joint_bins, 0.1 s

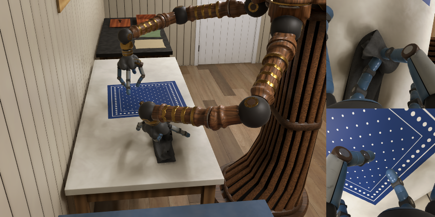R joints 31 78 -93 78 83 -87 49, 765 -153 918, -9 0 -100, 100 -4 -9, 40, tips 0 -29 179, 146 0 157, 0 30 179, -146 0 157. L joints 67 66 -102 93 108 -72 94, 597 243 848, -18 -65 -74, -19 -71 67, 4, tips 0 13 176, 116 0 177, 1 -10 175, -127 0 172. Torso joints 365. Base. Camera 588 1584 1689, 0 -88 -47, -100 0 0

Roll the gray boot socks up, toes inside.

128 128 128 128 128 128 128 53 128 128 128 128 128 128 128 128 128 128 128 128 132 129 126 132 123 133 137 0 128 128 128 128 128 128 128 128 128 128 128 128 128 128 128 128
